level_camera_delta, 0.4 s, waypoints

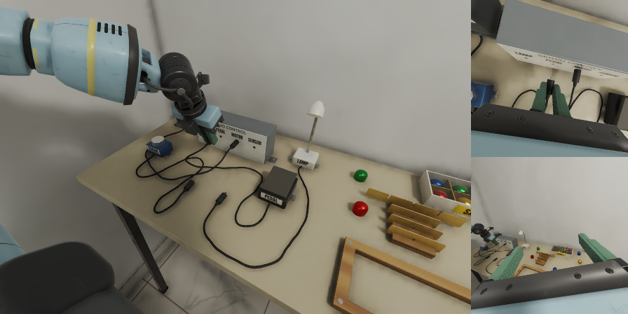R 393 13 -118, 13 7 99, 98 -18 -12, 110. L -70 326 497, 21 91 35, 86 -1 -51, 13. Base. Head 33 38. Camera 1242, 0 62 79, 100 0 0

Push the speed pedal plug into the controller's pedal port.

R500500500 L505512513501500500487 B500500500 E499500
